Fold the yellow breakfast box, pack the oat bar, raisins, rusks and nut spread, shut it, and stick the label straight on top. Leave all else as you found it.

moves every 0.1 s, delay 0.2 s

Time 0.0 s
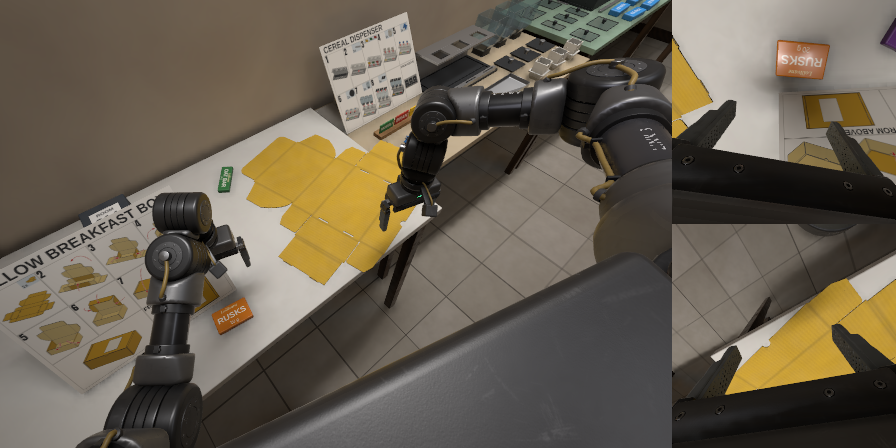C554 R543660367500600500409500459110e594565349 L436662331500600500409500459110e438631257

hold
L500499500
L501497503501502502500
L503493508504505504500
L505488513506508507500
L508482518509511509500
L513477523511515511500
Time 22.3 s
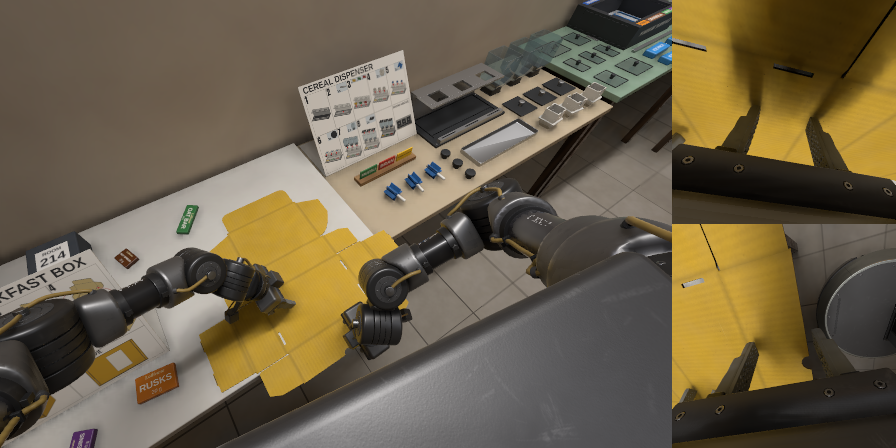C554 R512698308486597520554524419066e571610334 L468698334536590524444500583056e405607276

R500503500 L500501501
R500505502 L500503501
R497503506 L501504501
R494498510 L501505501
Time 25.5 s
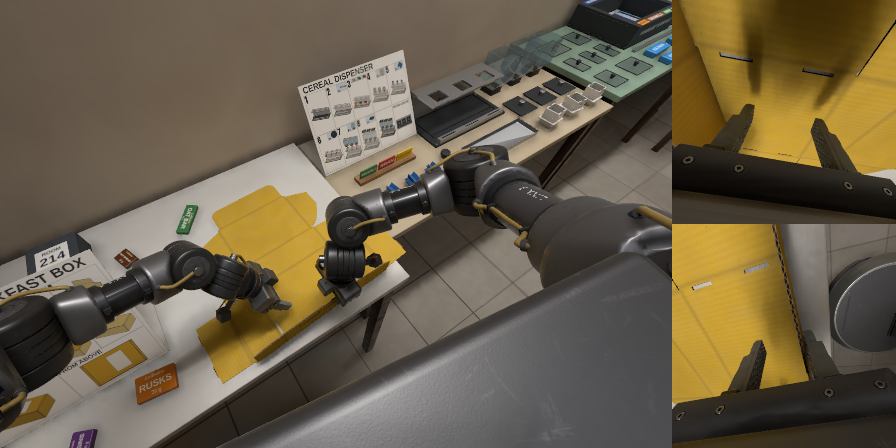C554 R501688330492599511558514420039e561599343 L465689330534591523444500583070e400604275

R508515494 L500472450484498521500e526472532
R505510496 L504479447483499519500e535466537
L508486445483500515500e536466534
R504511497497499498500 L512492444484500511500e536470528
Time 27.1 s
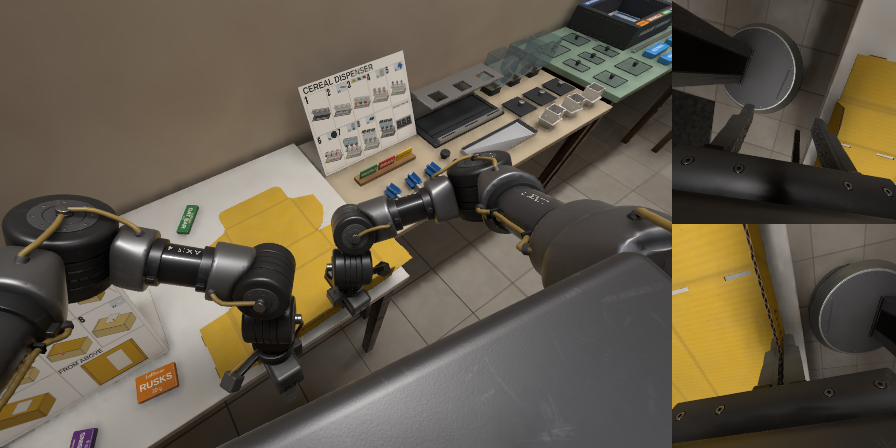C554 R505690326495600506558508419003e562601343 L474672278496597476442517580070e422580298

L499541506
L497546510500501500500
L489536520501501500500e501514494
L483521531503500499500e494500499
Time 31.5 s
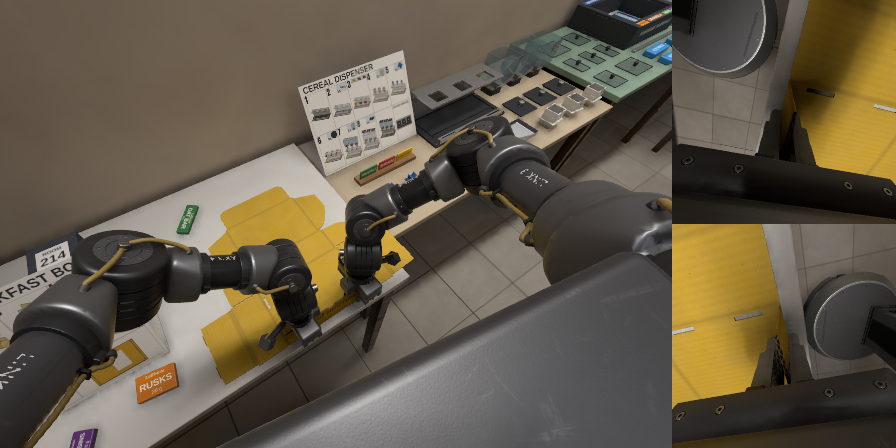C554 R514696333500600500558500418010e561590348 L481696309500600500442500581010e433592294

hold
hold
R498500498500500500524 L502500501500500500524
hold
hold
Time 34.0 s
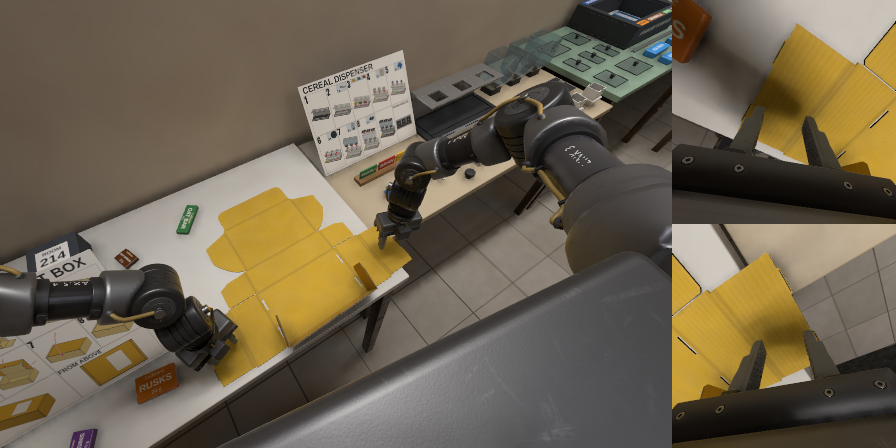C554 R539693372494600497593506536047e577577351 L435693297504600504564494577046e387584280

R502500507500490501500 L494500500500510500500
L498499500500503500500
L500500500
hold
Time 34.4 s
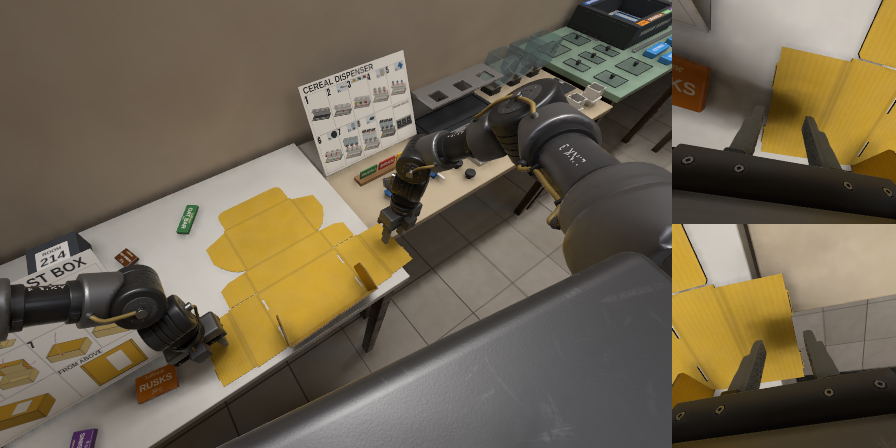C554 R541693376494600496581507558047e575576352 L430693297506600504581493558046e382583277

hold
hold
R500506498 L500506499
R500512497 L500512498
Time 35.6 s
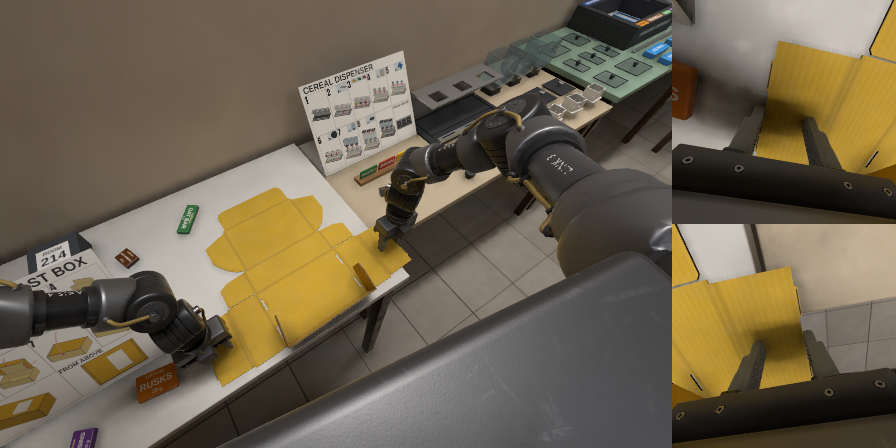C554 R539699374494600496581507558048e572582351 L431699298505600503581494558048e385588277

R493498496 L509498506
R492494496 L508494506
R490485494 L510484507
R488477492 L512475509
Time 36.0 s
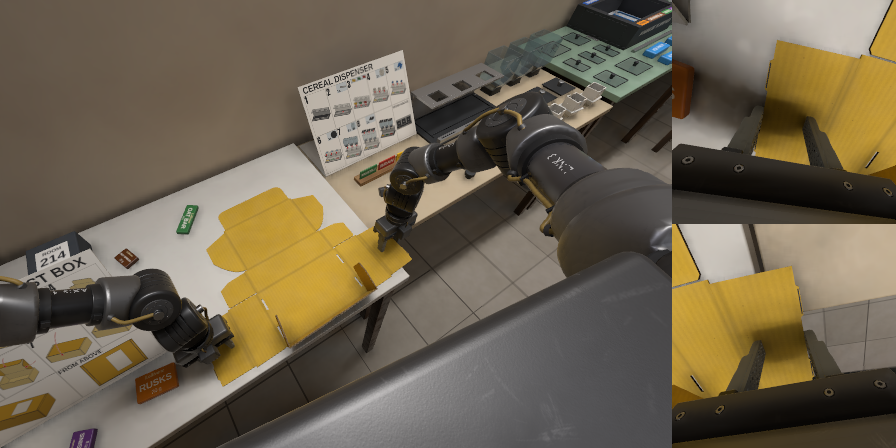C554 R539699374496600497582505557049e572581351 L432699298504600503581495558049e386588278

R484473490 L516471511
R481474487 L520472513502500497506
R479478486 L522476515e507485512
R479483487 L522481516e508487511
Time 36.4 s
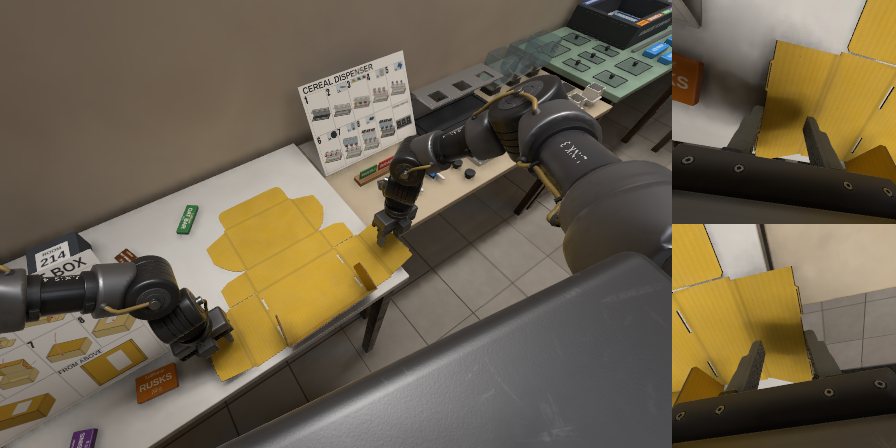C554 R536689373496600498582504557049e575575353 L434690300503600502581496558049e386583280

R484486497 L511484515
R489487510 L497487515501500498510
R479493521 L487493527
R465500527500500500500 L485501542
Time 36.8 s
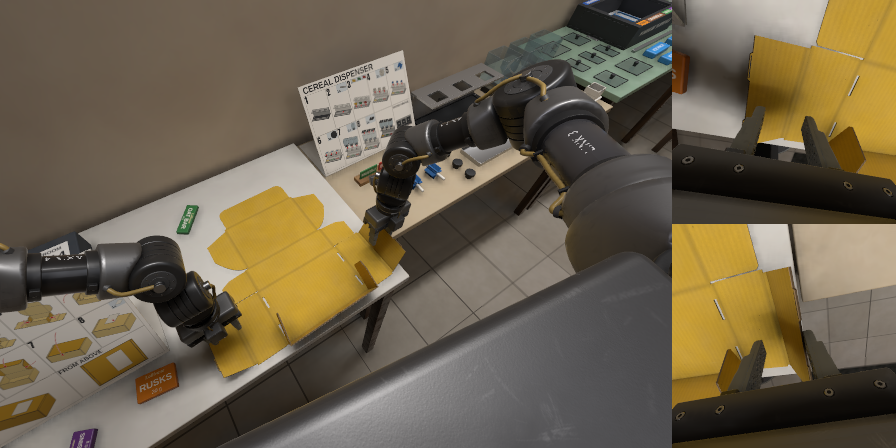C554 R530682369494600496581507558047e574570353 L439682305506600504581493558046e388578284

R455509529 L487510550500500500495
R456516528 L489516550
R463518522 L492517543
R472516516 L495515533501500500500
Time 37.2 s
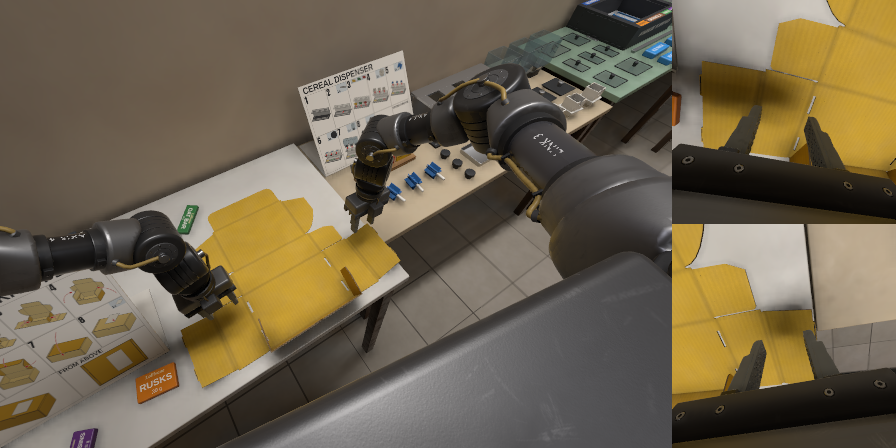C554 R516683380494600496581507558047e560572355 L434684321506600503581493558046e391576286

R485510509 L498509517
hold
hold
L500500500
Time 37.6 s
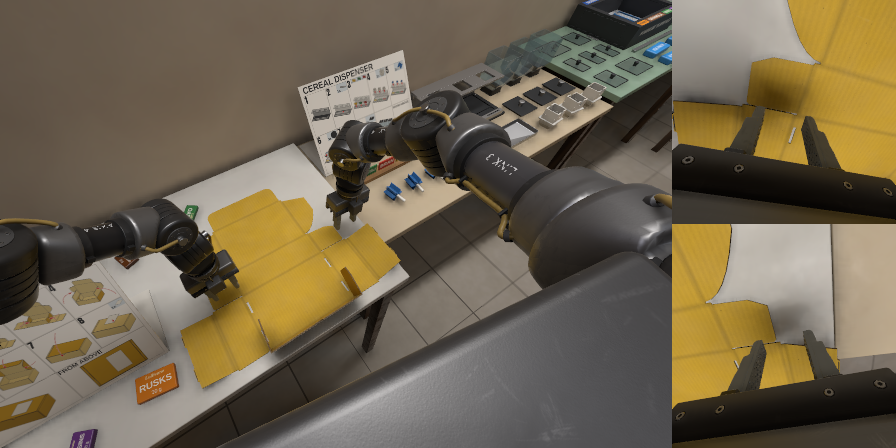C554 R506689385494600495581507558047e542580350 L431689332506600504581493558046e400580290

hold
hold
hold
R491504496500501500500 L490504498500501500500
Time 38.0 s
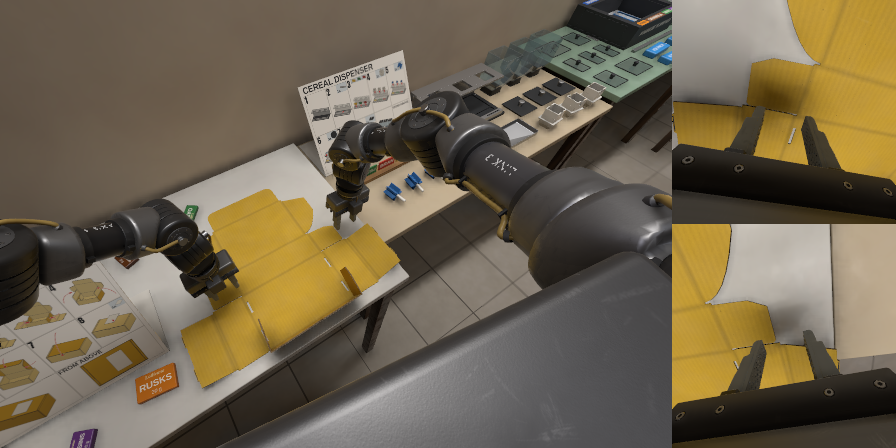C554 R506689386494600496581507558047e541581350 L431689332506600504581493558046e400581290

R482509493 L480509497
R478515492500501500500 L475515497500502500500
R481518494500502500500 L478518497
R488520496 L487521498
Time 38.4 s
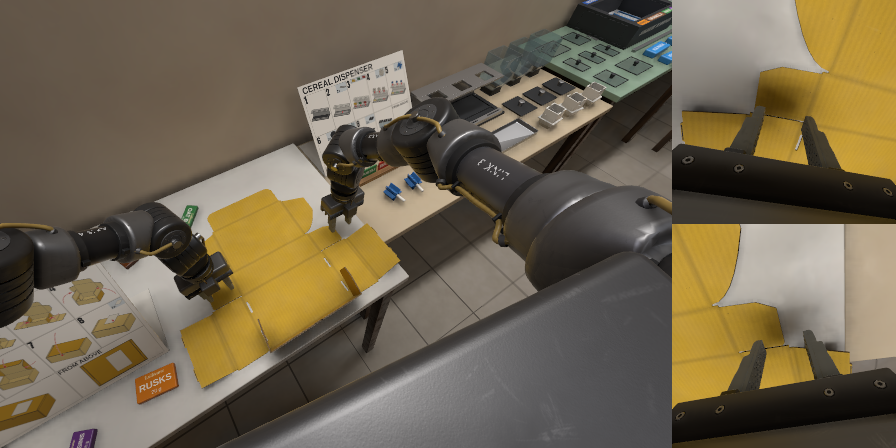C554 R502691384494600496582507557047e538582349 L426691332506600504582493557046e398581289

R496519497 L496519500
R497513497 L504513502
R494505496 L508504505
R491501494 L510502506
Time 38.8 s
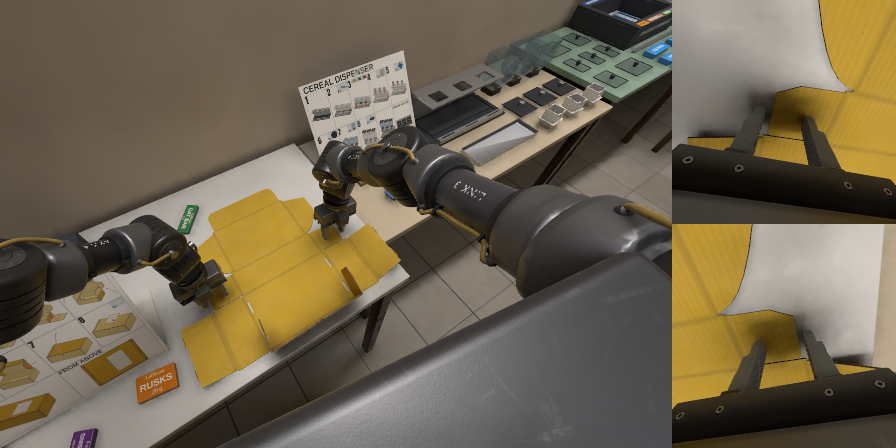C554 R498699382494600496583507555047e529590343 L422699331506600504582493556046e400586287

R490501494 L510502506
R491501495 L508501505
L508501505
R492499495 L508499505
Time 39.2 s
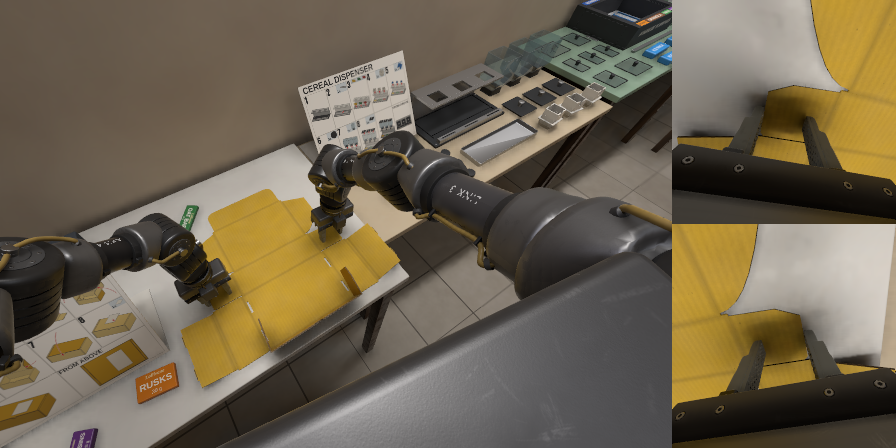C554 R496699382495600497583506555049e527592341 L423699333504600503582495556048e403588288

R492496495 L508496505
R490491495 L509491506
R489486493 L511485506e497487505
R489482492 L512481507
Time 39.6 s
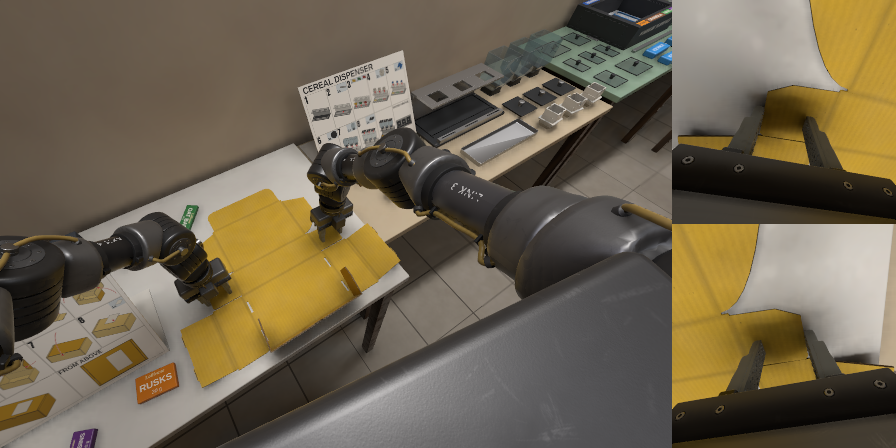C554 R496698381496600497583505555049e527591342 L424699332504600503583495556048e404587288

R489483492 L512481506
R497494498 L504492501
R507507504 L495505495
R510519506 L491518493
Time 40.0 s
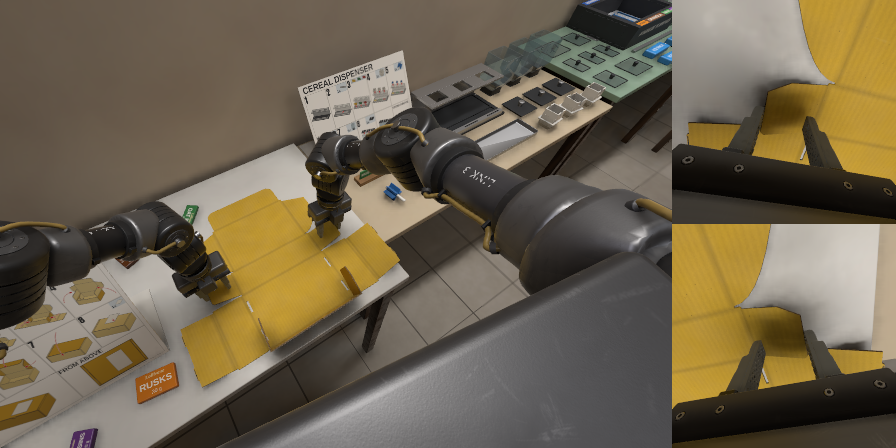C554 R495692381496600498583505555048e531585346 L424692334504600503583495556048e402582290

R507522505 L492522495
R497515498 L501516501
R492505494 L509506505501500499500
R492497494498500503500 L510497506503500497500
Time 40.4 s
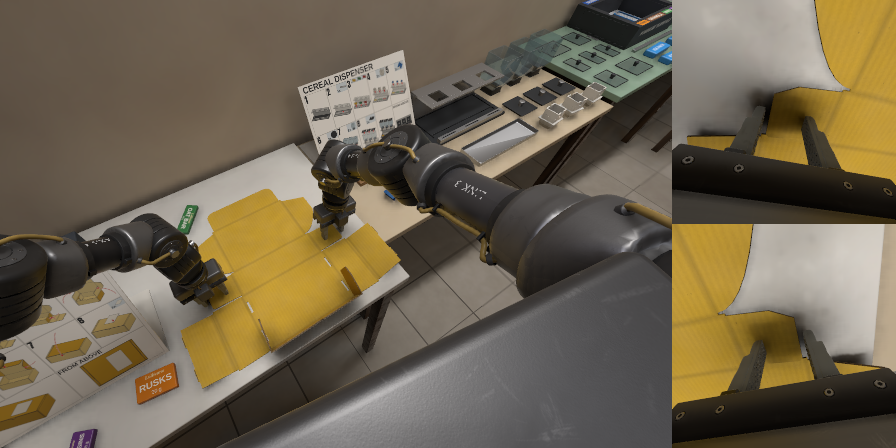C554 R498699382494600496583507556047e529590343 L422699331506600504582493556046e400585287

R494492496495500507500 L508492505505500493500
R492486496491499514500 L508486505509501486500
R490483494488499519500 L509482506513501480500
R486481490486499522500 L514479508515500478500
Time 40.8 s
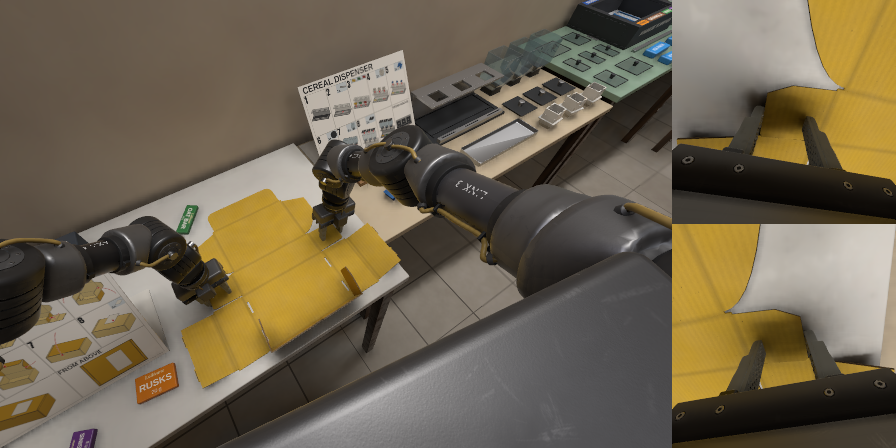C554 R496697381489599492583513555049e529590343 L424697332511599507582487556048e399586287

R480481486486500521500 L520479513514500479500
R471485481490499516500 L529482518510500484500
R473491482495500508500 L529489519505500492500
R473492483 L529491519
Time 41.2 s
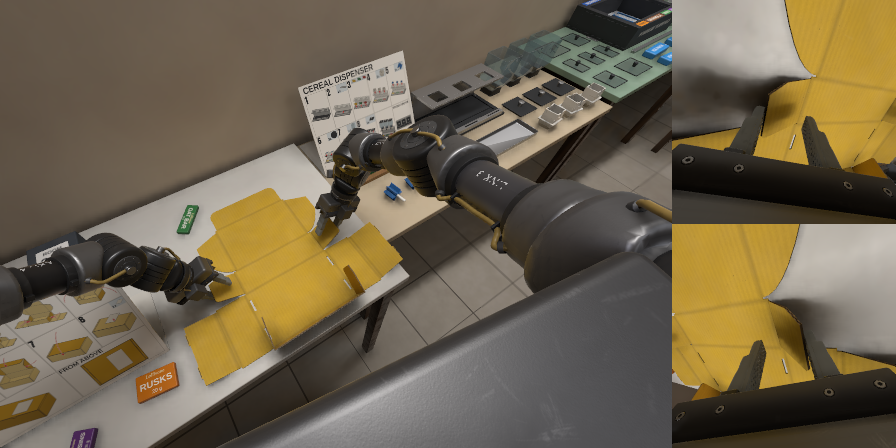C554 R491690378465590476575543551047e539588347 L428690336535590524575457551046e384585277

R473494482 L528493519
R473499481 L527500518
R473506482 L526507517
R477515485 L522515514
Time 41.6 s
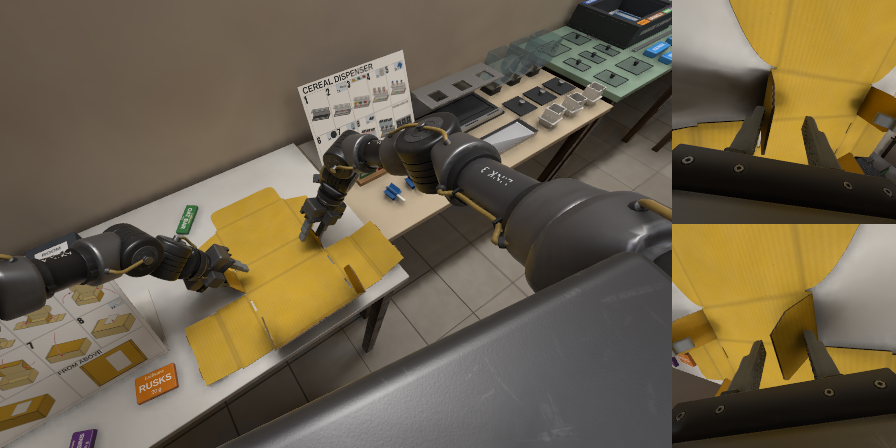C554 R480687371461588474573547550047e539587347 L439687343539588526573453550046e388586280

R482519488 L518519512
R491514493 L510514507
L504506503
R500501500
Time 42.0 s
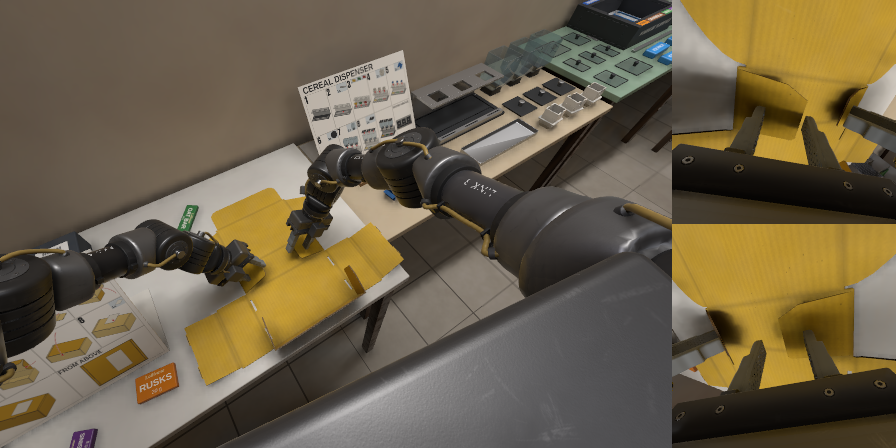C554 R472693365461588474573547550047e532591343 L448693348539588526573453550046e400591284

hold
hold
R507490504503500494500 L501491500497500505500
R514480508507501488500 L501482500493501511500e513474519
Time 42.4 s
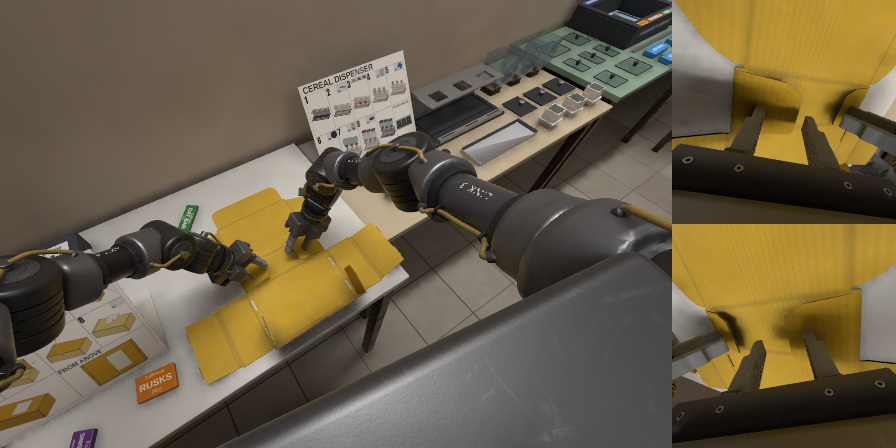C554 R472693365461588474573547550047e531593342 L448693349539588526573453549046e402592285

R519473512512501482500 L497475498489501516500
R522473512514500479538 L491477494487500519484
R524468507514500480500e499462514 L480484493486500519500
R523465498513500484500 L470494494486501517500
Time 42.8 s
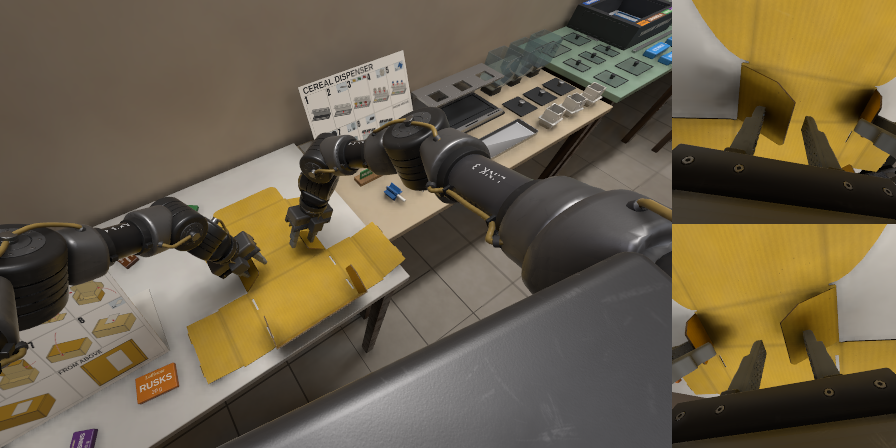C554 R477686368477596485580527553047e534585347 L447687348525596516579470553046e406585291

R518475479512500491500 L467503496487501512500
R510490460512500499500 L474507498491500508500
R506502449511500504500 L485506499495500504500
R503508448510500505500
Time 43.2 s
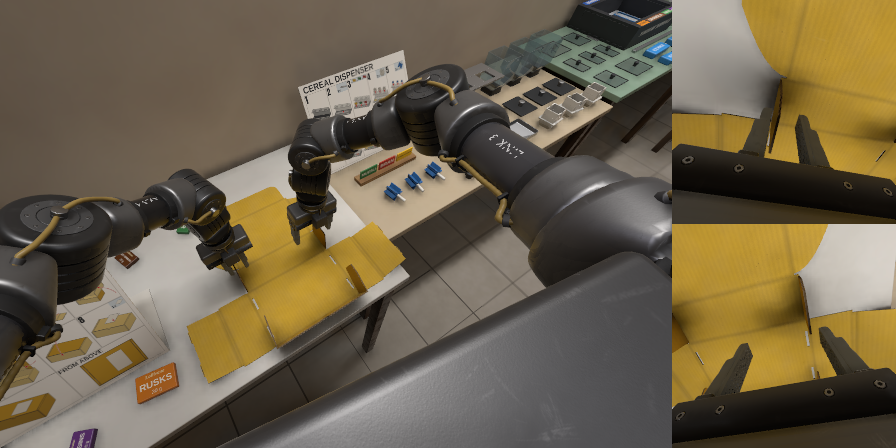C554 R485675364495600503583503556085e538571352 L437685346506600498583496555030e420579297

R503522455508500504500
R503535464505500502500
R504542475
R504540485
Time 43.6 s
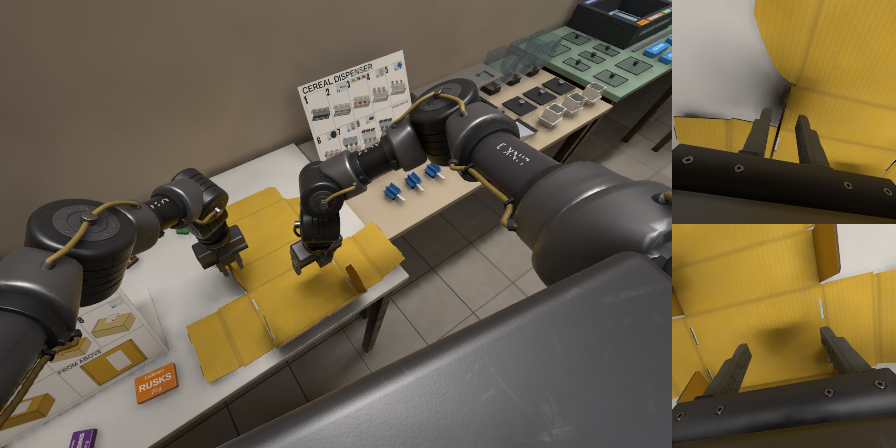C554 R487680346489598517583500556085e543576352 L434686346503600496583500555030e425582298

R503533493e497520491
R502526497
R499518499
R500513499
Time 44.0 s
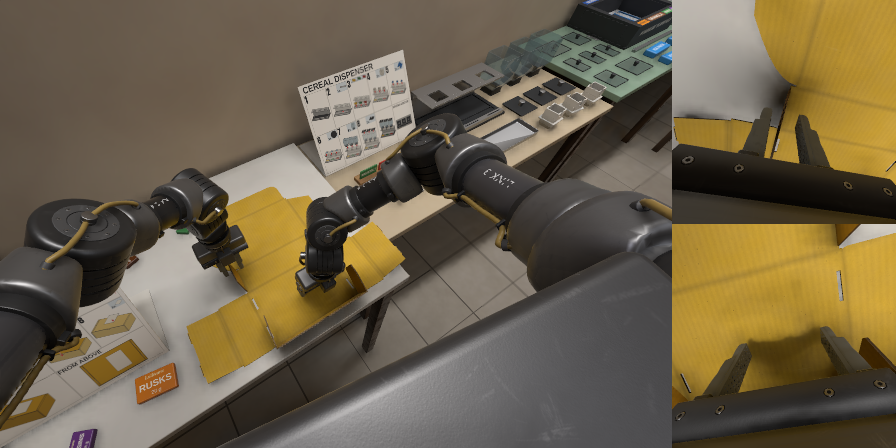C554 R488695340489598517583500556085e542588347 L434686346503600496583500555030e425582297

R500507500
hold
hold
hold
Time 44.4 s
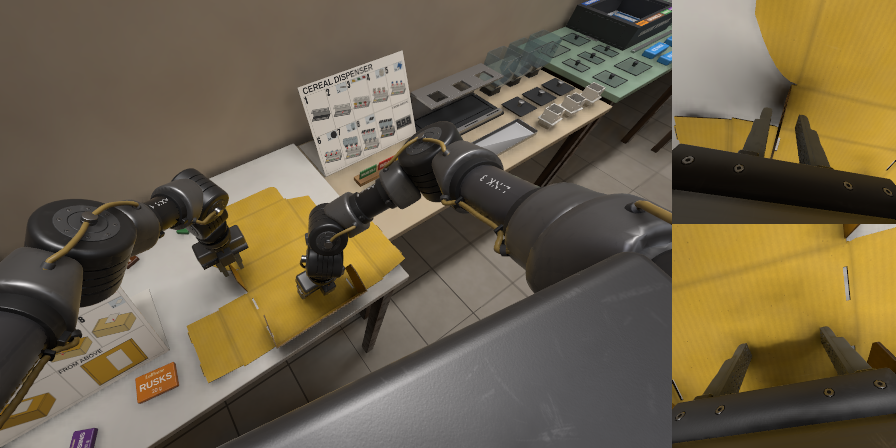C554 R488698341488598518583500556084e542591347 L434686346503600496583500555030e425582298

R500507500500500500500
hold
L499501502
L499501503
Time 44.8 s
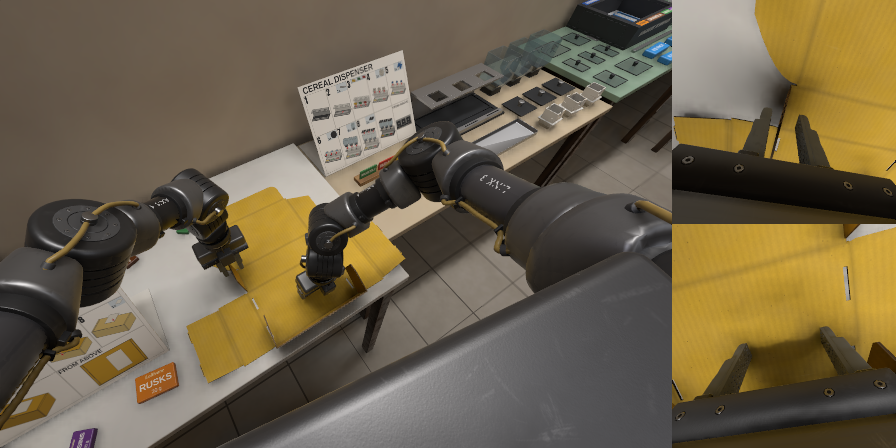C554 R488698340488598518583500556084e542591347 L434686346503600496583500555030e425582298

hold
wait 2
L501500502
L503500503500500500497
hold
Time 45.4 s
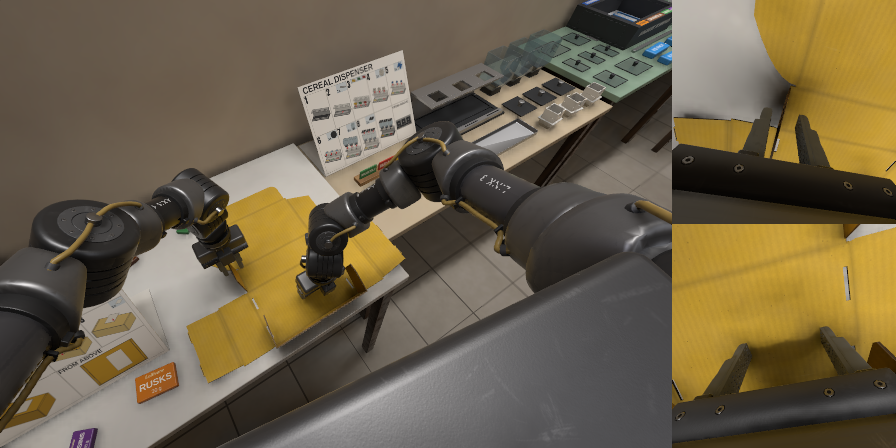C554 R488698340488598518583500556084e542591347 L434686347503600496583500555030e425582298

hold
L499501501500500500497
hold
L499501501500500500497
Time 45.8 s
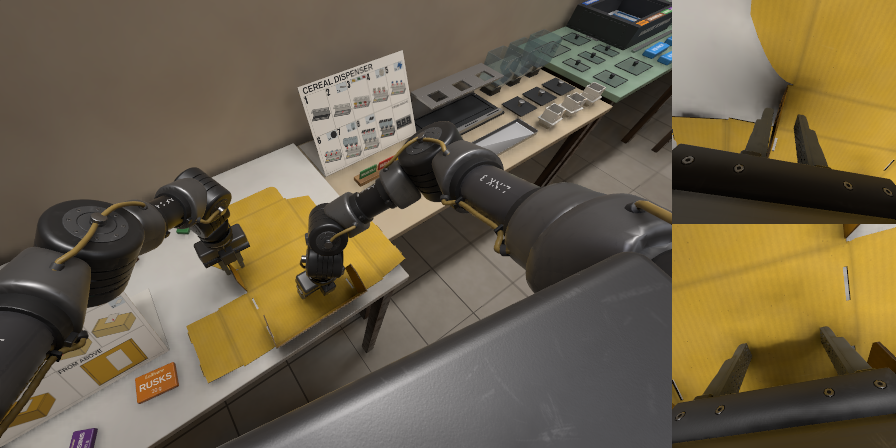C554 R488698340488598518583500556084e541591347 L435686347503600496583500555027e427582298

hold
L500501501500500500497
hold
L500501501500500500497
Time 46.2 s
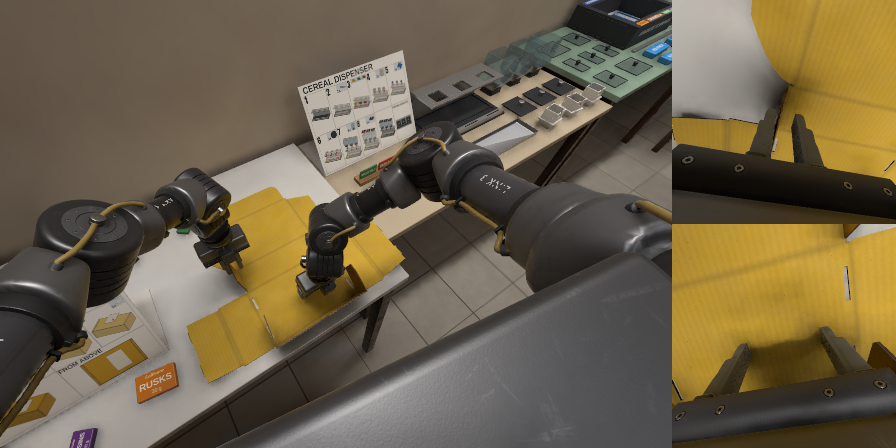C554 R488698340488598518583500556084e542591347 L434686347503600496583500555021e426582298

hold
L500501501499500500497
hold
L500501501500500499497
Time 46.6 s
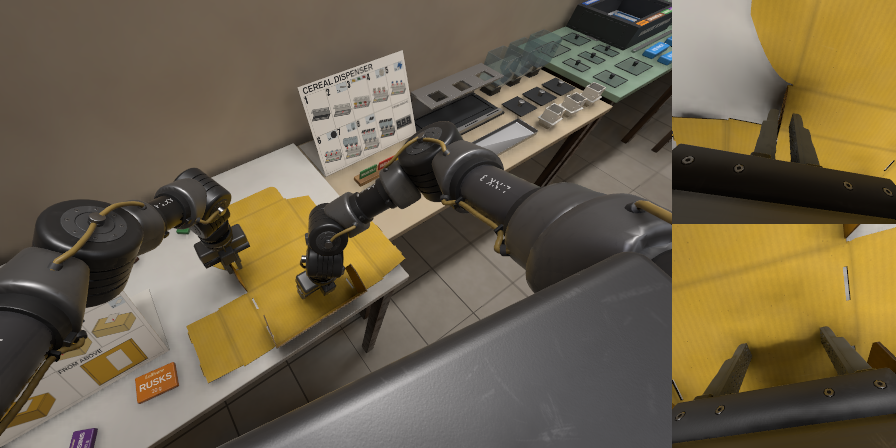C554 R488698340488598518583500556084e542591347 L435686347503600496583500555015e426582298

hold
L498500502500500500497
hold
hold
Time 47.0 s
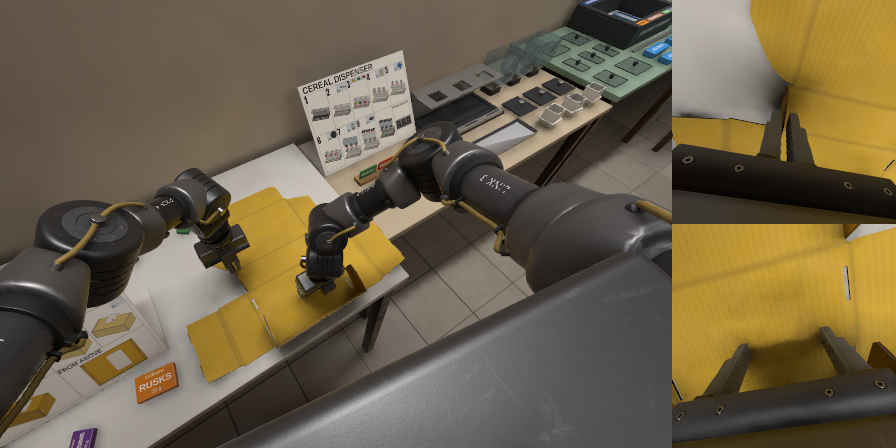C554 R488698340488598518583500556084e541591347 L434686347503600496583499555008e426582298

L500501500501500501500
L501499497506500504500
L503496494511500507500e458492494
L506494490516500510500e457493492
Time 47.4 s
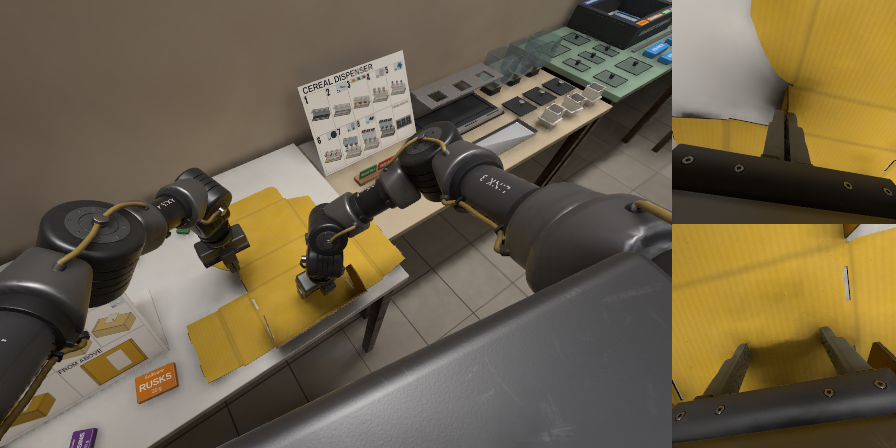C554 R488698340488598518583500556084e541591346 L434686347503600496583500555003e426582298

L509492486518500511500
L513493482515500509500
L516494479510500506500
L518498476505501503500
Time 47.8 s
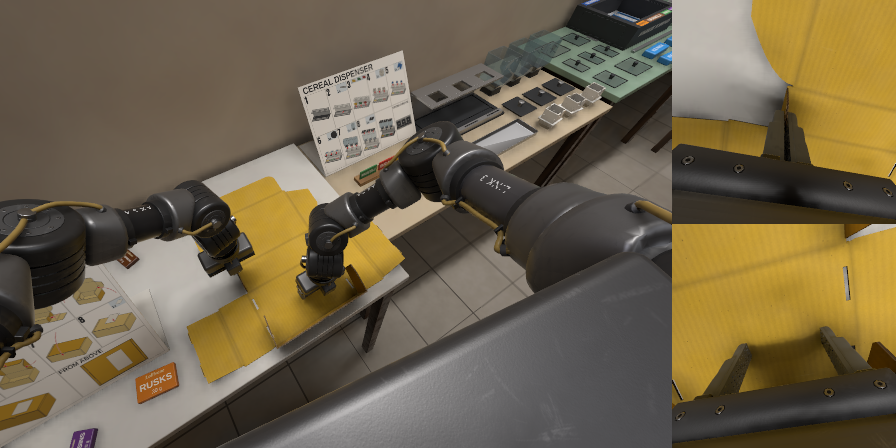C554 R488698340488598517583500556084e542591347 L437683344489598517583500556003e412579296

L520503474
L520508474
L520513475
L518517477
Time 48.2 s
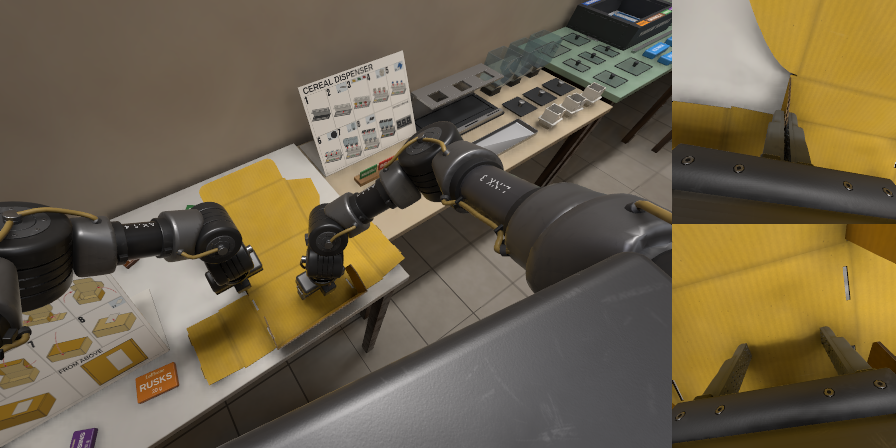C554 R488698340488598517583500556084e542591347 L441681336481594528583500556003e410579295

L517520478
L515523481
L513525483
L509520489
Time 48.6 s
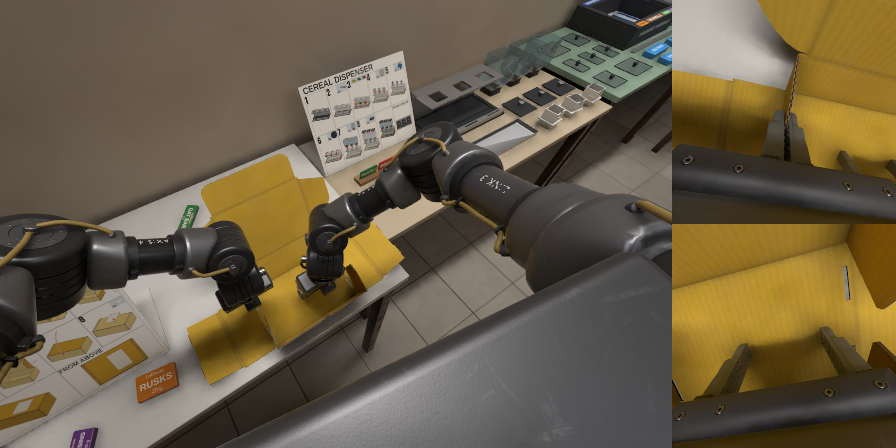C554 R488698340488598517583500556084e542591347 L448686327482594527583500556003e412584294

hold
L503505499
hold
hold
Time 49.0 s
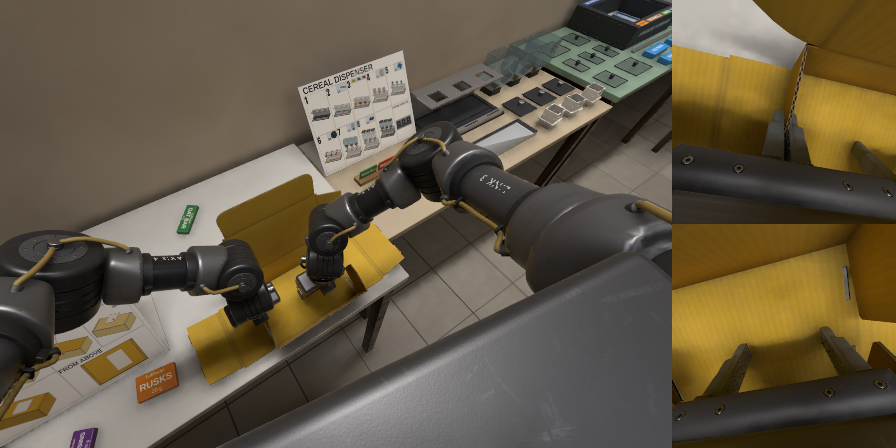C554 R488698340488598517583500556084e542591347 L451692322482595527583500556003e414589292

R502494501500501500460
R504479501500501500460
R504459501500500500460
R507449501500499500460
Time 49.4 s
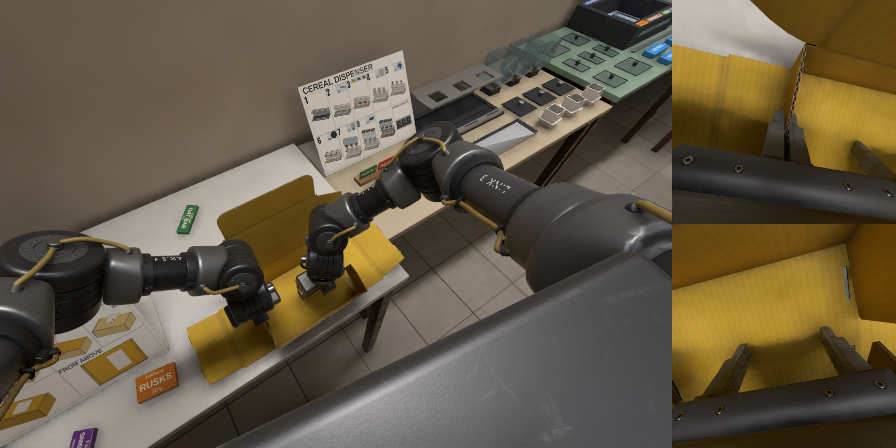C554 R488698340488598517583500556085e542591347 L451692322482595527583500556003e414589292

R515449506499499500460
R524459513497499500460e531466514
R535476524495500501461e544473510
R543492531494500502500e554481505
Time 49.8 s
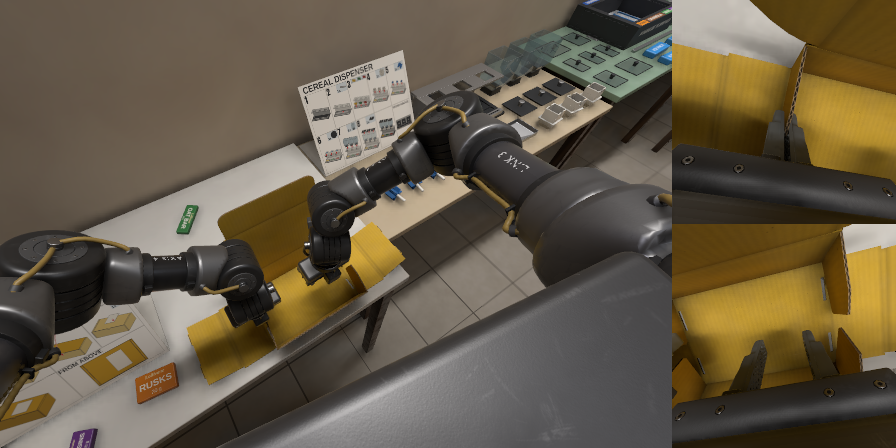C554 R492680341488598517582500557039e548579352 L451692322483595526583500555003e414589292

R548501535494499502500e557488500
R547502535494499502500
R546503534494499502500
R545505534494499502500
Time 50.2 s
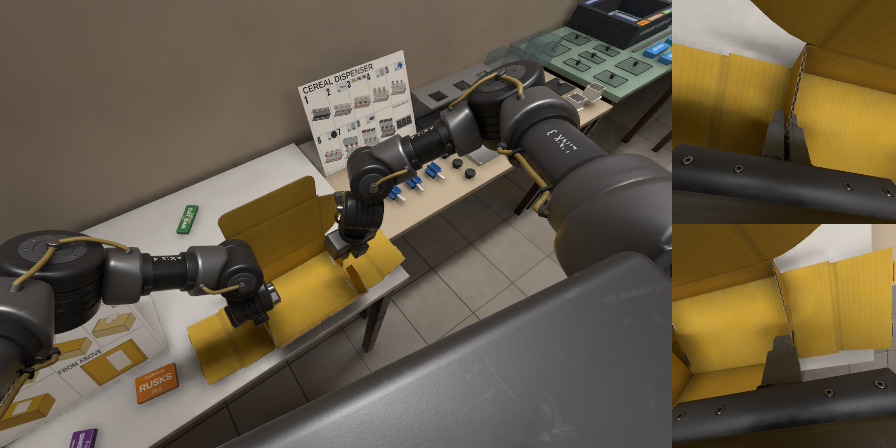C554 R507674352486598510582506557000e567570354 L451692322483595526583500555003e414589292

R545511533493499502500
R544517531492500502500
R542525529492500502500
R538531526491500502500
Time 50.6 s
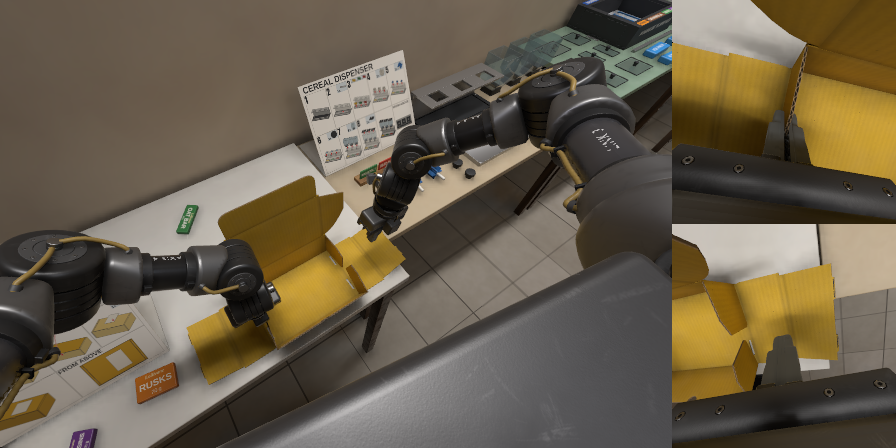C554 R526676365483599501581513557000e583569352 L451692322483595526583500555003e414589292

R529533520492500502500
R520532514494500501500
R509531507
R501528501
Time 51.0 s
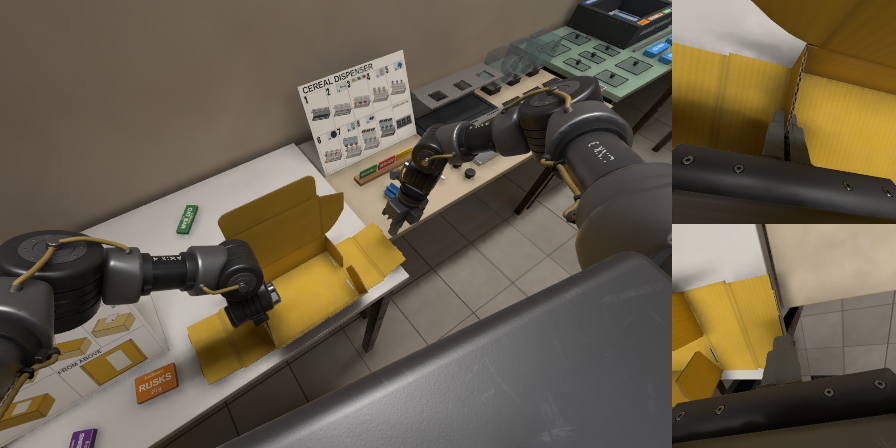C554 R541688376480597489580523555000e584575350 L451692322483595526583500555003e414589292

R497518498
hold
hold
hold
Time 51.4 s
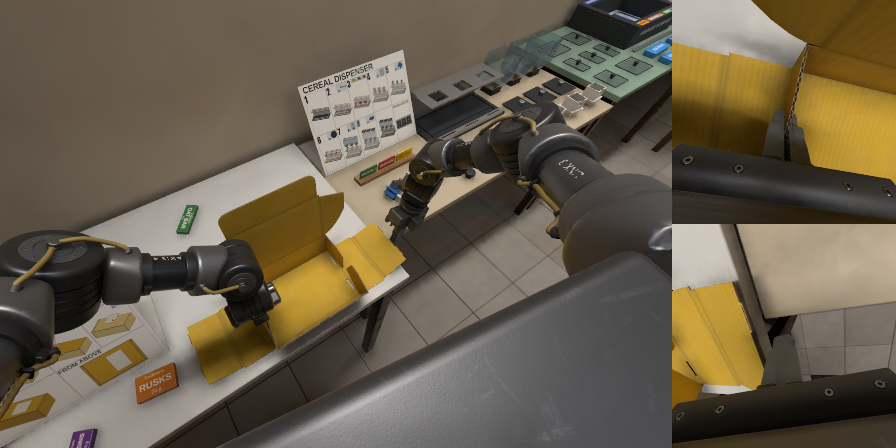C554 R543698377480597486580524555000e577584349 L451692322483595526583500555003e414589292

hold
R496500495498500502500
R491499490497501506500
R488496488496500512500
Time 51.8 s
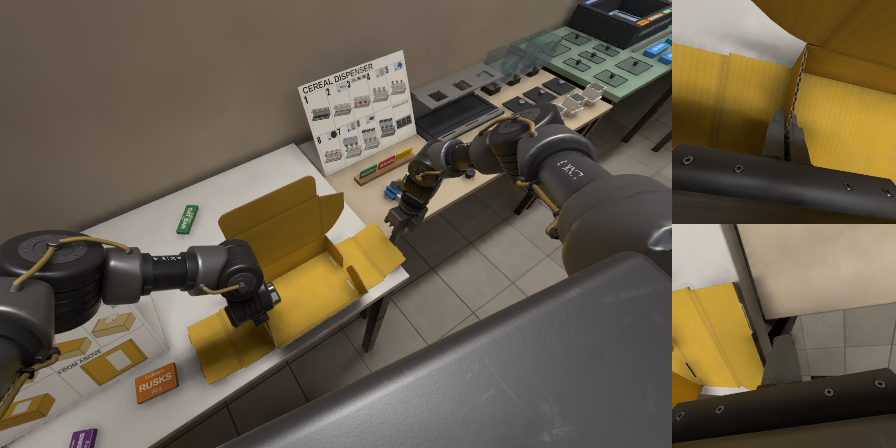C554 R542698377480597486580524555000e577584349 L451692322483595526583500555003e414589292

R488492489495500517500
R487486491497499518500
R484482489500499516500
R481477489505499513500
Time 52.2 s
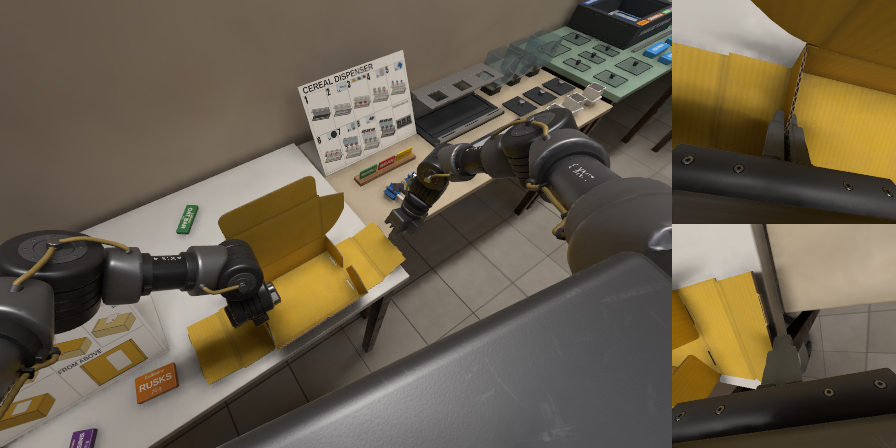C554 R538696373464591481575541552000e582585347 L451692322483595526583500555003e414589292

R480475488507500509512e529485494
R478472487508500507500
R476471486508500505524
R475471485506500502500
